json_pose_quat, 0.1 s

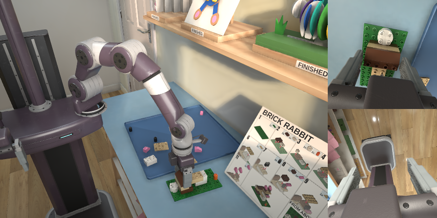R 336 -97 260, 0 0 -100, 0 -100 0, 94. L 419 417 63, 0 1 -100, -99 12 0, 73. Base. Camera 974 114 742, -78 34 -52, 43 90 -5
{"right": {"position": [0.336, -0.097, 0.260], "rotation": [0.001, 1.000, 0.000, -0.001], "gripper": 0.094}, "left": {"position": [0.419, 0.417, 0.063], "rotation": [0.002, -0.663, 0.749, 0.001], "gripper": 0.073}, "base": [0.000, 0.000, 0.000]}

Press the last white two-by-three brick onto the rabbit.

{"right": {"position": [0.337, -0.097, 0.260], "rotation": [0.000, 1.000, 0.000, -0.001]}, "left": {"position": [0.417, 0.417, 0.079]}}
